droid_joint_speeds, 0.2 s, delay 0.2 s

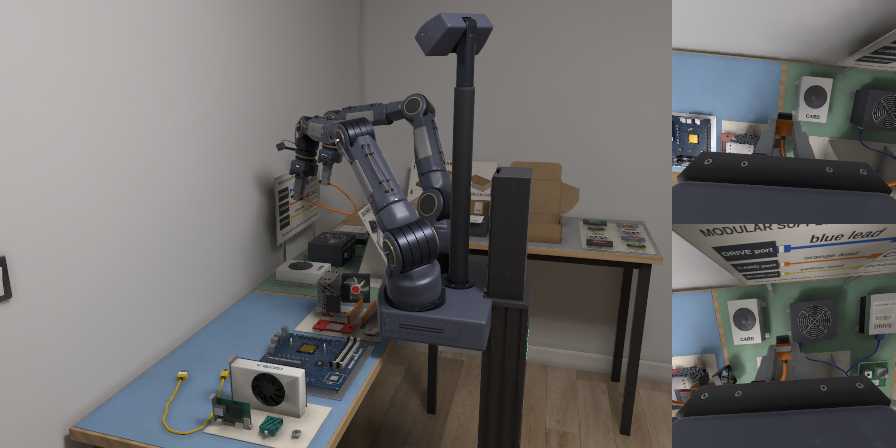R joints 29 21 20 73 -25 73 -9, 517 -412 333, 18 0 -98, 1 -100 0, 20. L joints -50 58 -8 47 -18 83 47, 515 -155 334, 21 5 -98, 1 -100 -5, 22. Torso joints 590. Base. Camera -241 1555 748, 33 -91 -26, -94 -34 -2

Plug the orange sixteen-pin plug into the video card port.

[-0.02, 0.00, 0.00, 0.01, -0.01, 0.00, 0.02, 1.00, 0.01, -0.02, 0.00, 0.03, 0.00, -0.02, -0.01, 1.00, 0.000, -0.027, -0.202, -0.01]
